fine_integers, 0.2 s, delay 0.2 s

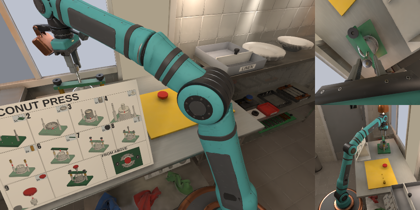R 684 468 225, 0 -1 -100, -90 44 -1, 34. Base. Camera 4 398 533, 70 -30 -64, -39 -92 1
68409,46765,22479,16570,-26690,126,3378,0,0,0

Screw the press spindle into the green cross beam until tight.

68415,46803,22502,26964,-16085,58,3378,2,-8,-3
